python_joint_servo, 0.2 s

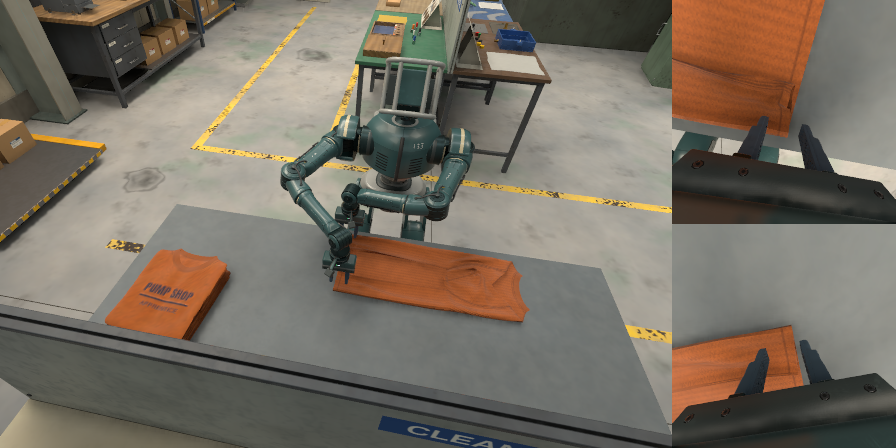R joints 88 29 -100 79 -89 78 -131, 536 -149 848, 0 1 -100, 1 -100 -1, 44. L joints 84 -12 -97 88 -95 84 -79, 305 -151 849, -1 1 -100, 0 -100 -1, 44. Torso joints 352. Base. Camera 1331 -38 1906, -71 -11 -70, -19 98 3
right.servo_j([1.537, 0.507, -1.749, 1.371, -1.553, 1.365, -2.284])
right.gripper.move(0.044)
left.servo_j([1.460, -0.216, -1.699, 1.540, -1.664, 1.468, -1.379])
left.gripper.move(0.044)
torso.move(0.352)
base.move(0.000, 0.000, 0.000)

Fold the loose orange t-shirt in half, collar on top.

right.servo_j([1.514, 0.518, -1.744, 1.368, -1.554, 1.334, -2.297])
left.servo_j([1.449, -0.227, -1.722, 1.528, -1.668, 1.472, -1.385])
